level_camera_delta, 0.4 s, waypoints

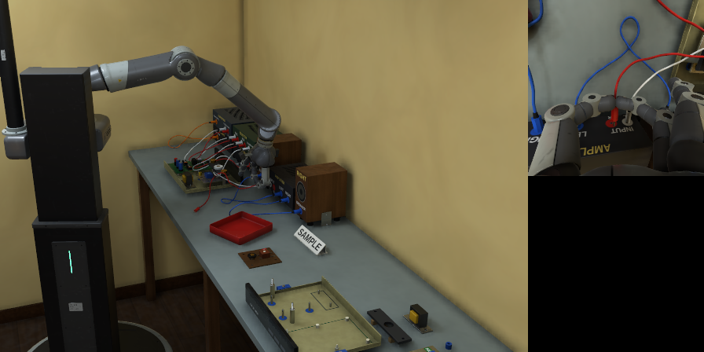R -27 986 2473, -17 97 16, -40 -21 89, 0, tips 0 -12 158, 30 94 176, 0 8 160, -30 94 176. Base. Camera 1860, 0 36 93, 100 0 0

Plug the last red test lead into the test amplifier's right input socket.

R512530505501500498500t500506496i500501500m500491495r500501500
